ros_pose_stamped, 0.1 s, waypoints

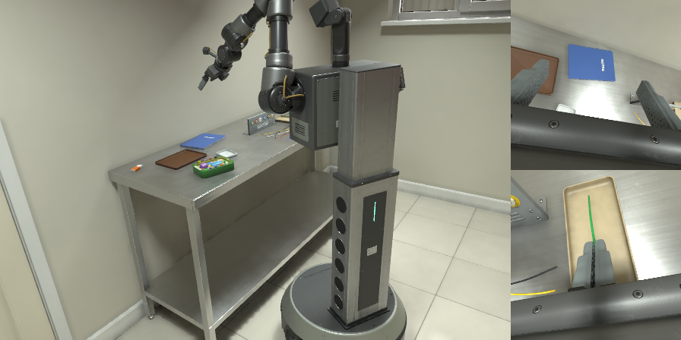R 756 -221 907, 66 36 -66, 48 -88 0, 2. L 491 363 1197, 77 19 -61, 40 -89 22, 110. Base. Camera -1147 873 1485, 85 -36 -39, -41 -91 -6
right_pose: {position: {x: 0.7561, y: -0.2211, z: 0.9074}, orientation: {x: -0.883, y: -0.224, z: -0.400, w: 0.102}}
right_gripper: {position: 0.0016}
left_pose: {position: {x: 0.4910, y: 0.3632, z: 1.1971}, orientation: {x: 0.867, y: 0.234, z: 0.440, w: 0.010}}
left_gripper: {position: 0.1100}
base: {forward: 0.0000, left: 0.0000, turn_left: 0.000}

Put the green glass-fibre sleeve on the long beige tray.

right_pose: {position: {x: 0.7570, y: -0.2193, z: 0.8804}, orientation: {x: -0.882, y: -0.224, z: -0.401, w: 0.103}}
right_gripper: {position: 0.0000}
left_pose: {position: {x: 0.4906, y: 0.3626, z: 1.1975}, orientation: {x: 0.867, y: 0.233, z: 0.441, w: 0.010}}
